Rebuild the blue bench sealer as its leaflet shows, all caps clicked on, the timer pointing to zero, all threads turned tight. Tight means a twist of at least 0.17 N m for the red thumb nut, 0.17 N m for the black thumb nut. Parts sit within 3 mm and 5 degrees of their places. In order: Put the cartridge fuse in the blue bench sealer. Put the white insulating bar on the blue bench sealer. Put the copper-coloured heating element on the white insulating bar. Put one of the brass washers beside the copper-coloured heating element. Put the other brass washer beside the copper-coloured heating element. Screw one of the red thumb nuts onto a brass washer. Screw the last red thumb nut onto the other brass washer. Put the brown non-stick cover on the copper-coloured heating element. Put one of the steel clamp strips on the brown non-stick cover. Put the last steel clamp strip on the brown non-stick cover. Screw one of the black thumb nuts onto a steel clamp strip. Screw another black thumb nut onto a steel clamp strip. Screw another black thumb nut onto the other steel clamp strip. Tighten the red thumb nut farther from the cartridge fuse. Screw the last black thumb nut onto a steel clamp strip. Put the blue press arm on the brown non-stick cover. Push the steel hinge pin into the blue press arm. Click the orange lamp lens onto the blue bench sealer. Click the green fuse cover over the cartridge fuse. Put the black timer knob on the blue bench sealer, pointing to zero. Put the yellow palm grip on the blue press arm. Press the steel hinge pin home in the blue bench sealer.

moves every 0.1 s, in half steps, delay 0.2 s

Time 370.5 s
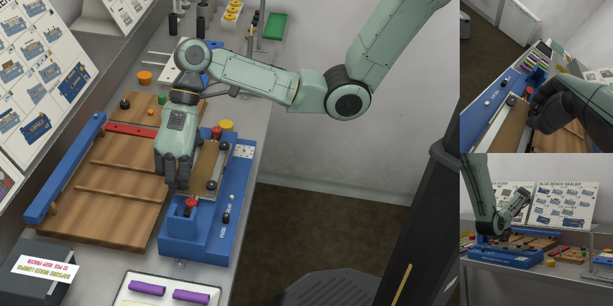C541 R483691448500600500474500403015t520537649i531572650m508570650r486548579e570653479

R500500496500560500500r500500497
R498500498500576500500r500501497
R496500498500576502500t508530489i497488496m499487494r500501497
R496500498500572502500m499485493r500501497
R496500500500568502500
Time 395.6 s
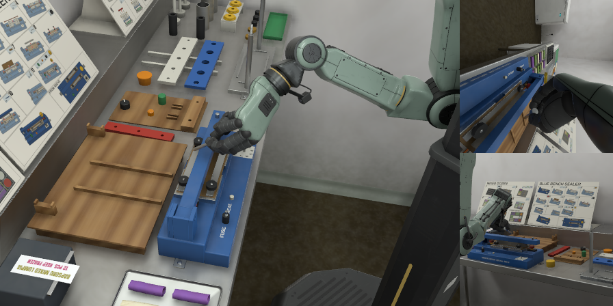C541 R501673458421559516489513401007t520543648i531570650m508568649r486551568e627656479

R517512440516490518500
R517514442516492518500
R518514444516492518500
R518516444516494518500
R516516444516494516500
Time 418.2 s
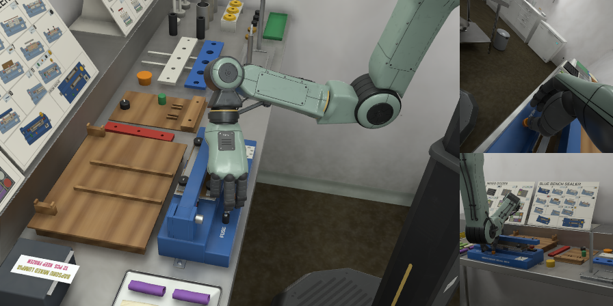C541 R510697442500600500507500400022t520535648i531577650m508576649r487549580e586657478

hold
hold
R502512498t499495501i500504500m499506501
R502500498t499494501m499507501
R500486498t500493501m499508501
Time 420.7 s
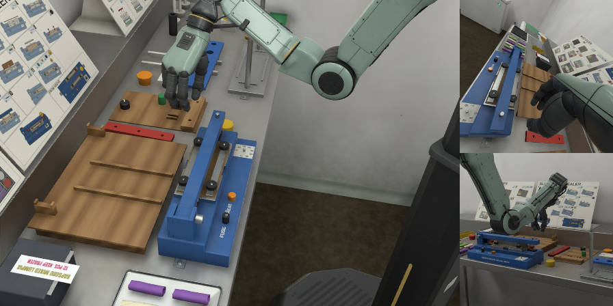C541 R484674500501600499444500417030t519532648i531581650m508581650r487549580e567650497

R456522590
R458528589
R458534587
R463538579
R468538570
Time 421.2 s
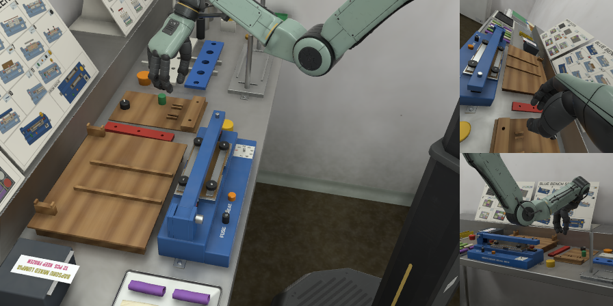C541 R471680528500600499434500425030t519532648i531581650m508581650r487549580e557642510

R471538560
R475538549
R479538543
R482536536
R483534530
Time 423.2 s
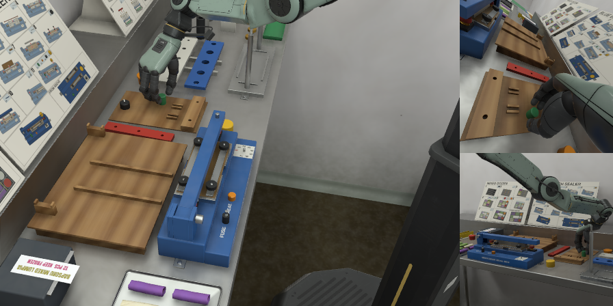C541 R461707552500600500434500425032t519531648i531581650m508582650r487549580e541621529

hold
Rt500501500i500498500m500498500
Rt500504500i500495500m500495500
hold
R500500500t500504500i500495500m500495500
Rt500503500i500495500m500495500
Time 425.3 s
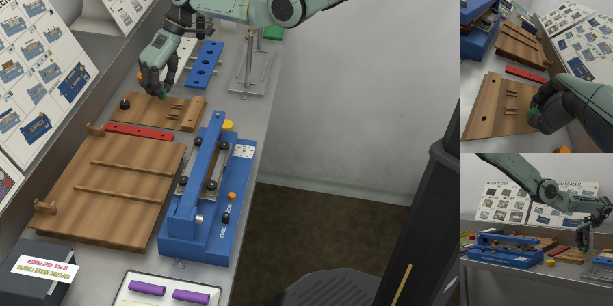C541 R461702552499600500434500425013t520539648i531571650m508571650r487549572e544624527

R517450456r500501497
R522454443
R527458433498496498500
R530462424
R532466414498496500500
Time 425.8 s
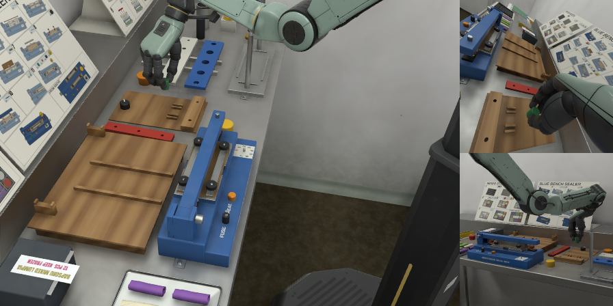C541 R464689543500600501436500424013t520539648i531571650m507571650r487551568e551635518

R534472410500496500500
R536476407500496498500
R535480405498496498500
R535486405498496498500
R537488405498496498500
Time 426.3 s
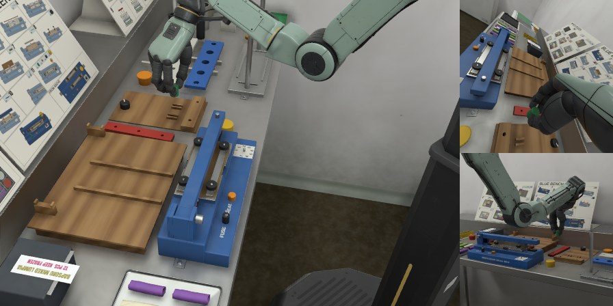C541 R473679521499600501438500422013t520539648i531571650m507571650r487551568e561646504

R537490405498496498500
R535494405498496498500
R535496405498496498500
R537498405498496500500
R537502405498496500500
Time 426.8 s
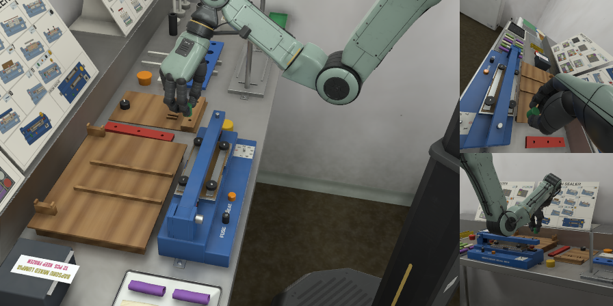C541 R484675492500600501441501419013t520539648i531571650m507571650r487551568e571653492

R535504405498496498500
R536506407498496498500
R536510407498496500500t500515496r500501500
R536514407498496500500
R538518407498496500500
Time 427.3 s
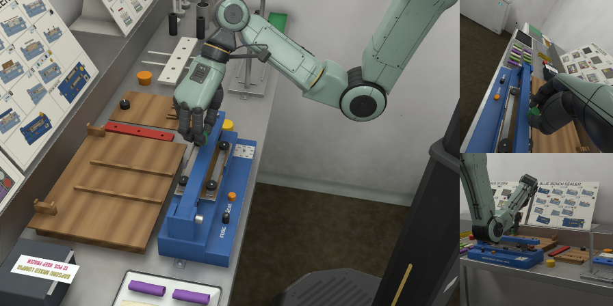C541 R493675468500600501444501417013t520539648i531571650m507571650r487551568e582656483

R536524409498496500500
R534530414
R530538424498496500500
R523544439
R514544462
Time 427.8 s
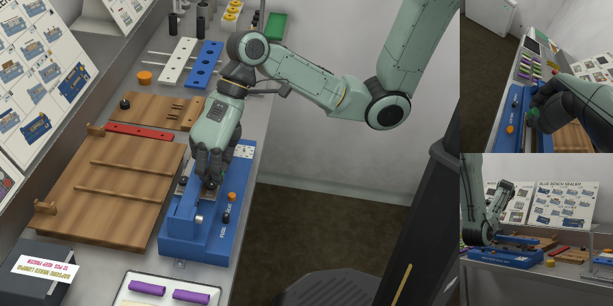C541 R503682440500600501447501415013t519539648i531571650m507571650r487552567e593658478

R508538483498498500500
R501520494
R500506498
hold
hold
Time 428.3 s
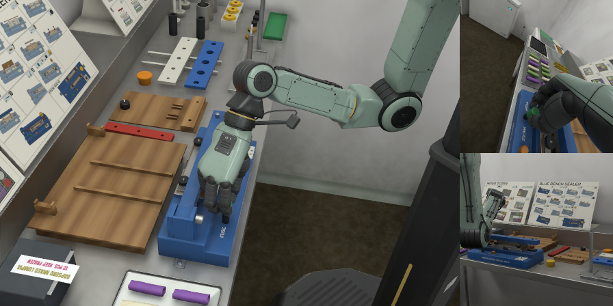C541 R507691430500600501449501414013t519539648i531571650m507571650r487552567e598659478

R500508500496500498500
R498516500494500497500
R498516500
R498510500
R500506500
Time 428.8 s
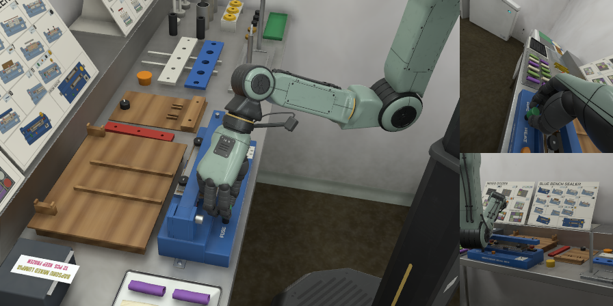C541 R507694430502600497449499414013t519539648i531571650m507571650r487552567e598659478

hold
hold
R500506500t503519494i498489496m500491496
R500512500t503525491i497486495m500488495
R500514500t503526490i497486494m500488494
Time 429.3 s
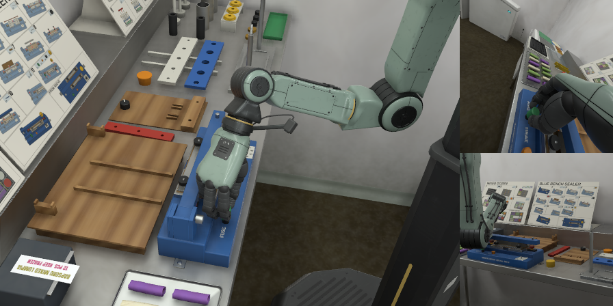C541 R506695430502600497449499414013t519539648i531571650m507571650r487552567e598659478

R500514500t503528490i497484494m499487495
R500518500m499487495
R500520500
R498520500
Rt504528489i498486495m500487494
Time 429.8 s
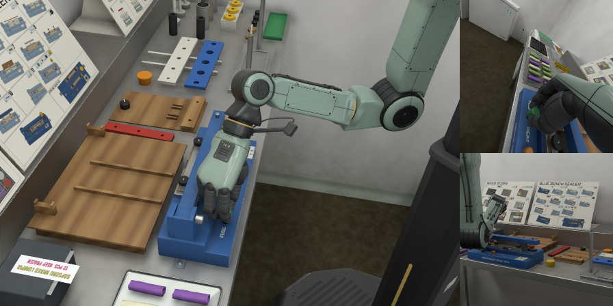C541 R507696430501600497449498414012t519539648i530570650m507569649r487552567e599659478

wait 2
R500512500
R500504500
R500498500
R500494500
R500492500
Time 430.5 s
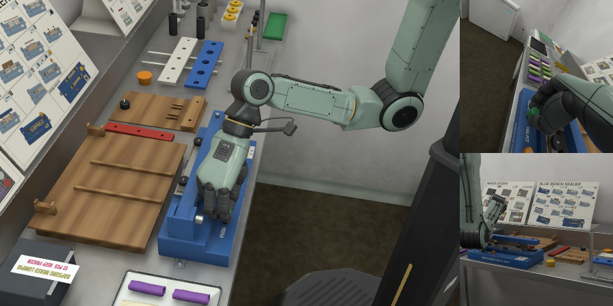C541 R506696430501600497449498414012t519538648i531570650m508569649r487552567e599659478

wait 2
Rt502522493i498490496m499490495
Rt501508498i499496499m500497499
Rt500499500i500501500m500501500
hold
Ri500501500m500501500
R500498502500500498500t500500499i500501500
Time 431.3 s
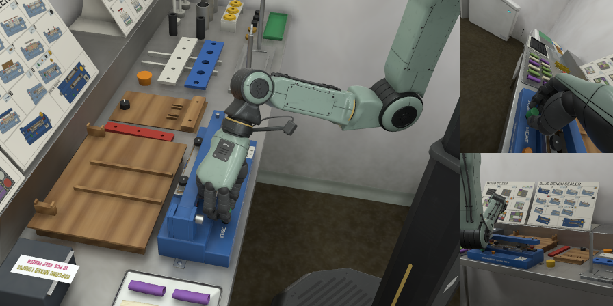C541 R506696430502600497449498414016t519536649i532571650m508571650r487552567e598659478

Rt500498500i500503500m500503500
Rt500494499i500508499m500509499r500499503
Rt500493500i499510499m500510499r500499506
Rt500496500i499507500m500507500r500499506
R502498500t500500501r500499507
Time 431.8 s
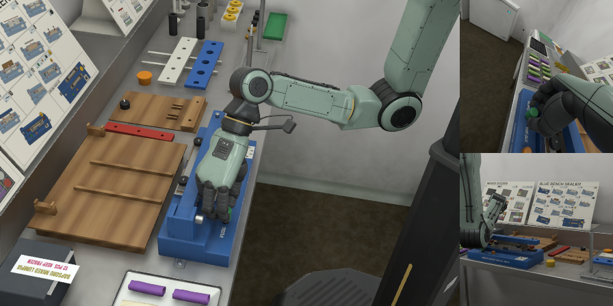C541 R506695430502600497449499414026t519532648i532577650m508577649r487551569e598659478

R500486500r500499506
R498474500i500499500r500498505
R493468505
R489466509
R485464514
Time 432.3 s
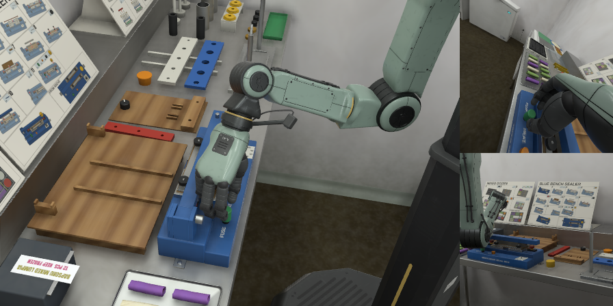C541 R506691430502600497449499414032t519531649i531582650m508582650r487549579e597659478

R484462522
R475462541
R463464561
R453468578
R447472587
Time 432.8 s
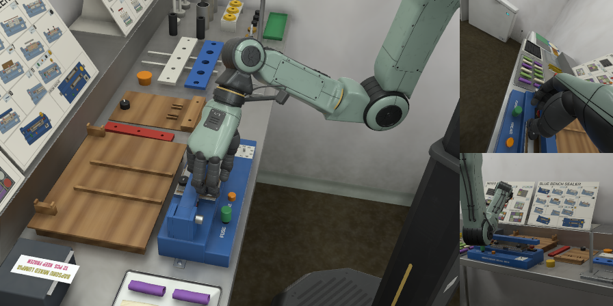C541 R501681438502600497449498414032t519531649i531581650m508582650r487548579e590658478

R444476589
R444480589
R447484585
R453488578
R461490565502504500500
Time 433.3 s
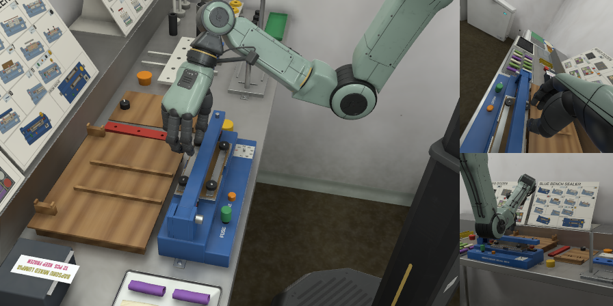C541 R488674460502600496449498414032t519531649i531581650m508582650r487548579e575655483

R469492550502510500500
R476494539502522502500
R480494533502532502500
R483496530502534500500
R483496530502536500500
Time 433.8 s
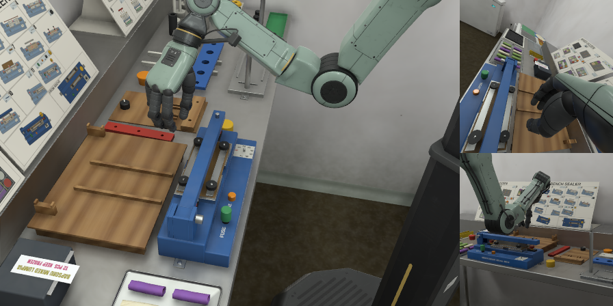C541 R477672478502600497439499421032t519531649i531581650m508582650r487548579e566651488

R481496530502536500500
R481496530502536500500
R481496530502536500500
R483498530502536500500
R483498530502534500500
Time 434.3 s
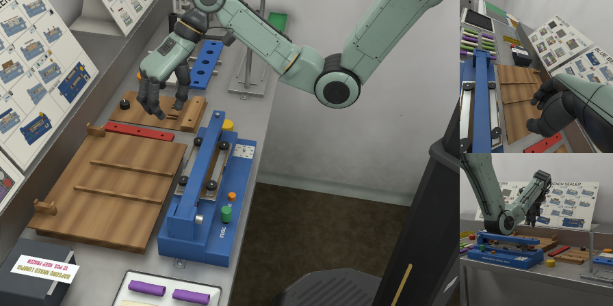C541 R472671486502600497415500447032t519531649i531581650m508582650r487548579e568652489

R481496530502534502500
R479496531502536502500
R481498530502536500500
R481496530502536500500
R481496530502534500500
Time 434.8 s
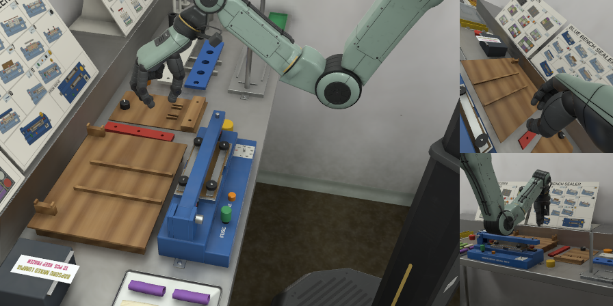C541 R467670495502600497402501478032t519531649i531581650m508582650r487548579e569652489

R481496530502534500500
R483498530502536500500
R481498530502536500500
R481496530502534500500
R481496530502534502500
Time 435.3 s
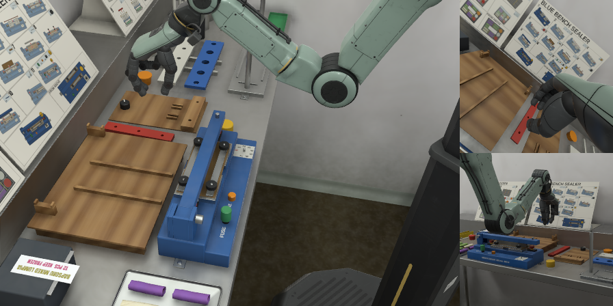C541 R462669504502600497401502513032t519531649i531581650m508582650r487548579e566651489

R481498530504536500500
R481498530502536500500
R481496528502536500500
R481498528502536500500
R481498530502534500500
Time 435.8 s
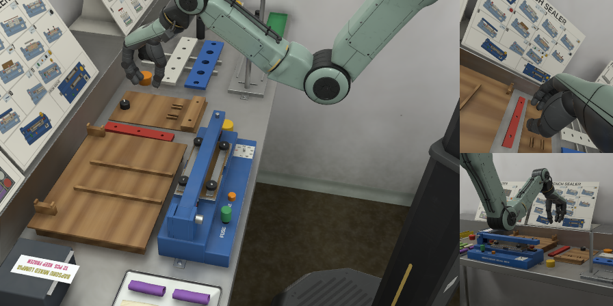C541 R457669512501600498411502545032t519531649i531581650m508582650r487548579e561649488

R482498532502534500500
R481498530502536502500
R481498530502536500500
R481498530502534500500
R481498530502534500500
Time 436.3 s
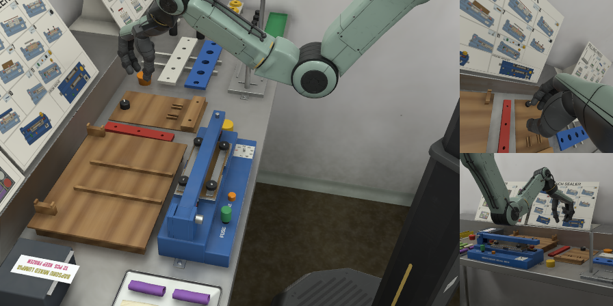C541 R452668520500600498429501570032t519531649i531581650m508582650r487548579e554645489

R483498528502534500500
R490496517502520500500
R496498504
hold
hold
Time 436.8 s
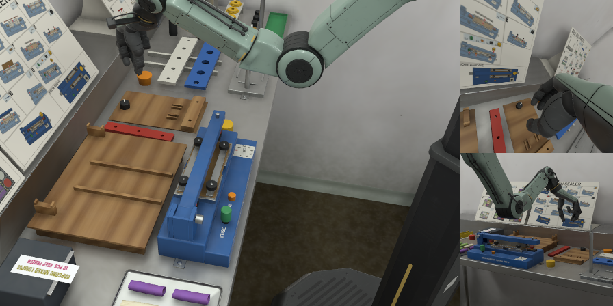C541 R448668528501600499452501588032t519531649i531581650m508582650r487548579e545640490

R493500513500516500500
R483500526500532500500
R479498531500536500500
R482498532500536500500
R482498532502536500500
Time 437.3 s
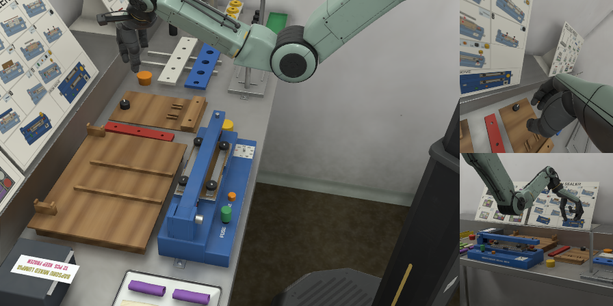C541 R445668531501600499466501594032t519531649i531581650m508582650r487548579e541637490

R481498530502534500500
R481498530500534502500
R481498530500536502500
R481498530502534500500
R483498528502530500500
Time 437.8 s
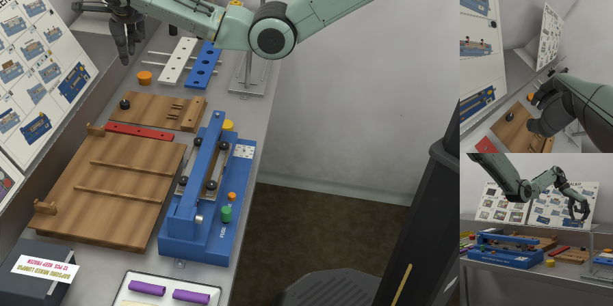C541 R440667540500600499500501600032t519531649i531581650m508582650r487548579e529625494

R490498517500520500500
hold
hold
hold
hold
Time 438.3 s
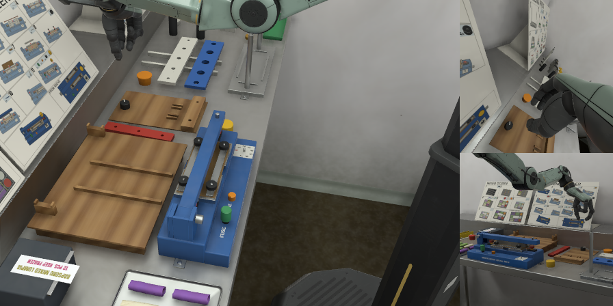C541 R437667545500600499519501598032t519531649i531581650m508582650r487548579e520612497

R500506500e500508500
R500518500e500520500
R500532500e500534500
R500544500e500542500
R500552500e500544500
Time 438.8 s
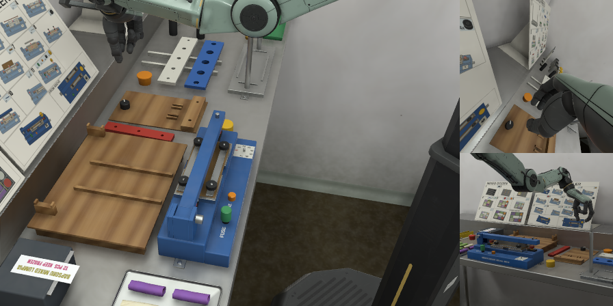C541 R437669545500600500519500598032t519531649i531581650m508582650r487548579e520614497

R500550500e500542500
R500544500e500542500
R500542500e500542500
R500540500e500542500
R500540502e500542500
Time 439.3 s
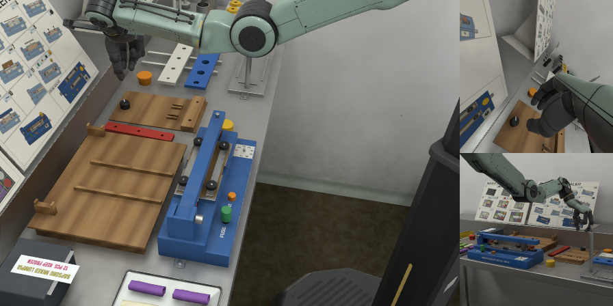C541 R437683545500600500519500598032t519531649i531581650m508582650r487548579e520625497

R500540502e500542500
R500540500e500542500
R500540500e500542498
R500536500e500542498
R500526500e500538500
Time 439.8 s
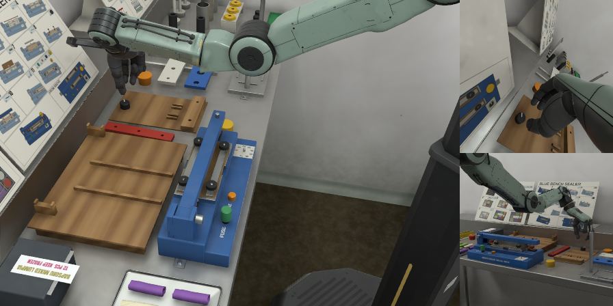C541 R437695545500600500519500598032t519531649i531581650m508582650r487548579e520637497

hold
hold
R502500500
hold
hold
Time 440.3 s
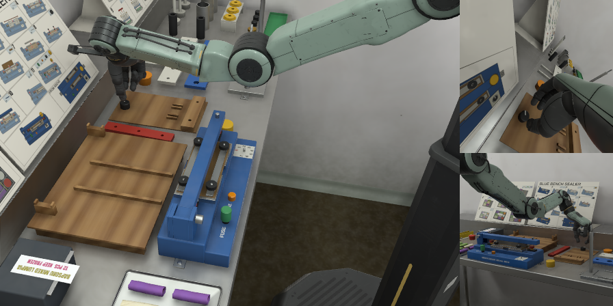C541 R437699545500600500519500598032t519531649i531581650m508582650r487548579e520644497

R492516501t500499500i500502500m500501500
R488530499t500497500i500503500m500503500
R488534499
R490530501
R496526500
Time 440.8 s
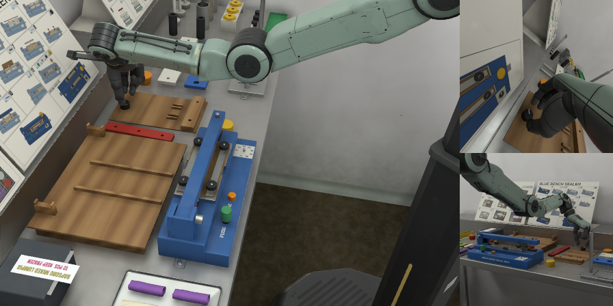C541 R436703545500600500519500598034t519530649i531583650m508583650r487548579e518642497

R498518500
R500510500
hold
hold
hold
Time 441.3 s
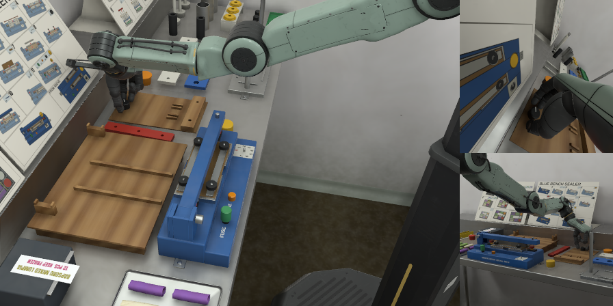C541 R435709545500600500519500598038t519528649i531584650m508585650r487548579e516638497

Rt501505500i500497500m500497500
Rt501506500i500495500m500495500
Rt500506500
Rt500505500i500495500m500495500
Rt500504500i500495500m500495500
Rt500504500i500495500m500495500
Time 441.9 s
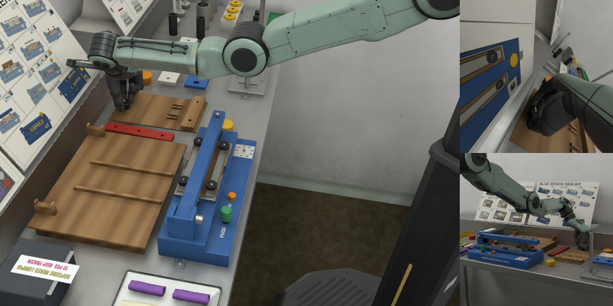C541 R435709545500600500519500598027t520534649i531580650m508580650r487548579e516638497

Rt500499500i500495500m500501500
Ri500498500m500501500
Rt500507498i499498499m500497499
Rt501513497i499497499m500494498r500500496
Rt501509498i500498499m500496499
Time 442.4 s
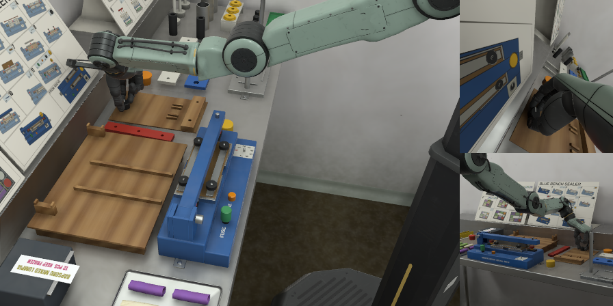C541 R435709545500600500519500598023t519534649i531574650m508578650r487548579e516638497

R500496500t501509498i500497499m500495499
R500496500500492500500t501510497i499495498m500494498r500500497
R500498500500478500500r500500497
R500500500500470500500t501511497r500500497
R500500500500466500500r500501497
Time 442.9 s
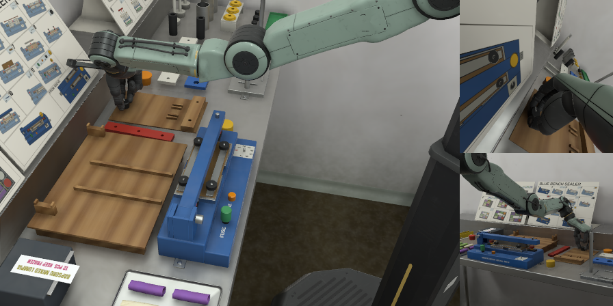C541 R435709545500600500514500599020t520537648i531575650m508577650r487548574e517640497

R502500500500466502500t501513497i499494499m499493498r500501497
R502500502500466502500t501514496m499492497r500501497
R500500502500466500500t501515496i499493498r500501497
R500500500500468500500
R502500500500468500500r500502498
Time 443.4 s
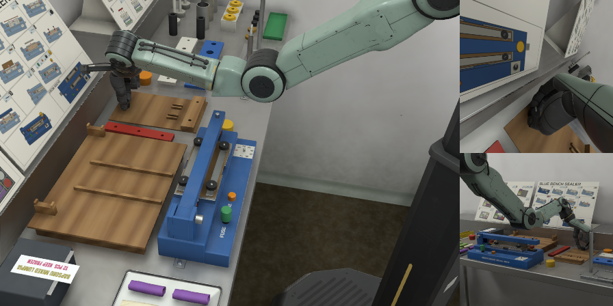C541 R435708545500600500482500598019t520537648i530575650m508577650r487549570e528655497

R500502500500466502500
R500500500500466502500
R502500502500466500500
R502502502500474500500
R500502500
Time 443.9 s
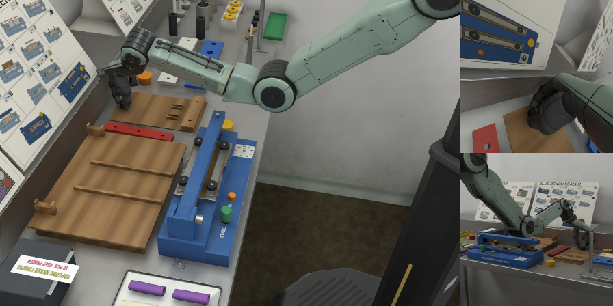C541 R435708545500600500451500587019t520537648i530574650m508576650r487552567e535662498

R500504500t500512497i499495499m500493498
Rt500510498i500496499m500494498
hold
hold
R500500500t500505499i499498500m500497499
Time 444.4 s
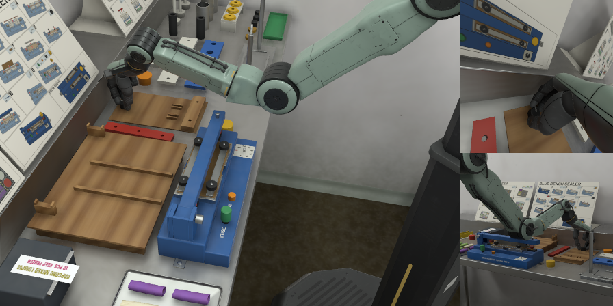C541 R435709545500600500444500583020t520537649i531574650m508576650r487552567e537664499

Rt500500499i499500500m500499500
Ri500501500m500501500
Rt500499500
Ri500501500m500501500
Rt500499500i500502500m500502500
Rt500496500i500505500m500506500r500500501
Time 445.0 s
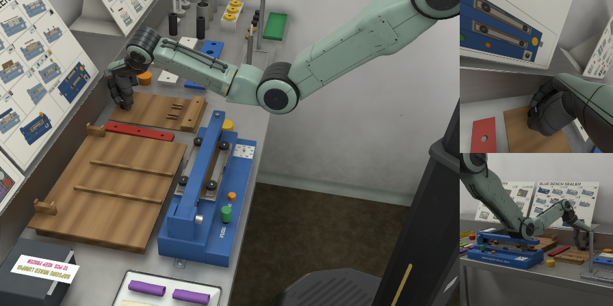C541 R435709545500600500444500583023t520535648i531576650m508578650r487552567e537664499

Rt500493500i500508500m500507500r500498506
Rt500494500m500505500r500497508
Rt500497500r500497508
Rr500499506
Rr500500504
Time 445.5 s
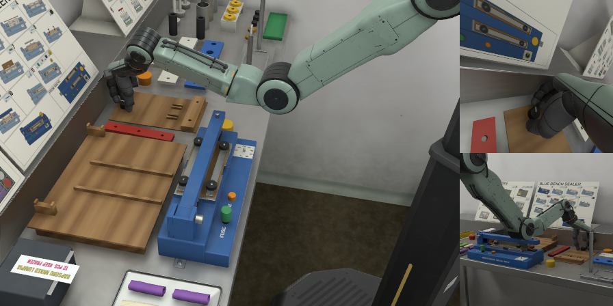C541 R435709545500600500444500583037t519528649i531584650m508585650r487549574e537664499

R500494500r500500503
R502482500
R504476504
R511476507
R509482507500494504500
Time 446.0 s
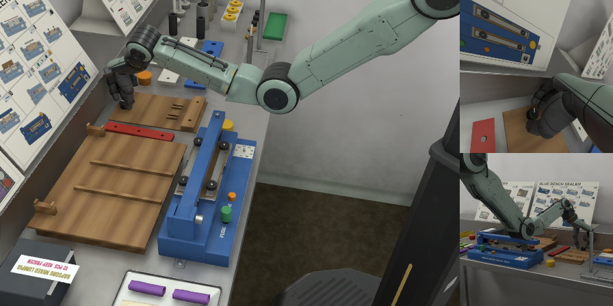C541 R435706545500600500444500583038t519528649i531584650m508585650r487548579e537664499

R506492503502482514500
R504498502504476520500
R504498500508474521500
R502498500509474523500
R502500500508474521500
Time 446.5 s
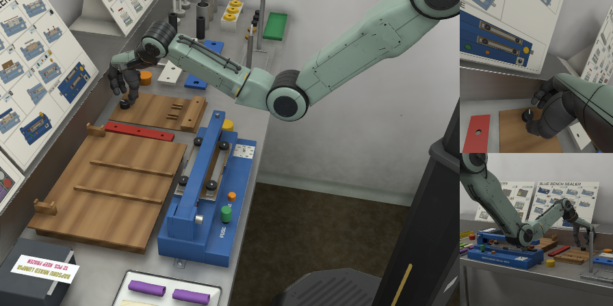C541 R436703546489599503434491574038t519528649i531584650m508585650r487548580e544669499

R502500500510472521500
R502500500512472521500
R504500498512474519500
R502500500512474517500
R502500500514472515500
